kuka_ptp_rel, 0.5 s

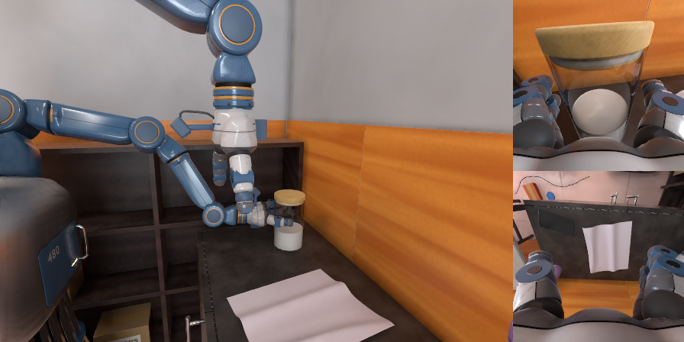R joints -7 36 -16 83 -12 61 -91, 539 -259 321, 0 0 -100, 0 100 0, 115, tips 0 -72 116, 15 70 117, -15 70 117. L joints 5 92 -2 59 -14 -56 79, 757 93 111, 99 -14 -5, -14 -99 0, 109, tips 0 67 116, 15 -65 118, -15 -65 118. Torso joints 85. Camera 468 -641 429, 26 94 -22, 96 -27 0

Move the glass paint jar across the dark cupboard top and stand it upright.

L: PTP_REL {A1 -0.14, A2 2.65, A3 0.18, A4 -7.03, A5 -0.50, A6 4.33, A7 0.99}
L: GRIP(92.2)
L: SET_thumb({thumb_x 0.0, thumb_y -4.8, thumb_z 0.1})
L: SET_index({index_x 0.0, index_y 8.0, index_z 0.1})
L: SET_middle({middle_x 0.0, middle_y 8.0, middle_z 0.1})
